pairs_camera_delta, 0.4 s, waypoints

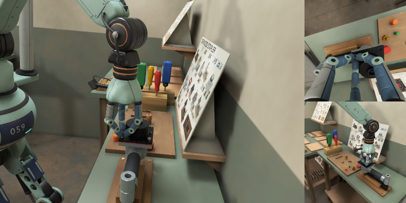R -80 78 625, -9 93 37, 73 -19 65, 5, tips 0 -10 146, 10 5 146, -9 6 146. Base. Camera 466, 8 -93 -37

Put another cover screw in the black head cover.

position x=+0 y=+2 z=+1 grip=-5 thumb thumb_x=+0 thumb_y=+8 thumb_z=-4 index index_x=-12 index_y=-6 index_z=-7 middle middle_x=+12 middle_y=-6 middle_z=-7 | base forward=+0 left=+0 turn_left=+0.0
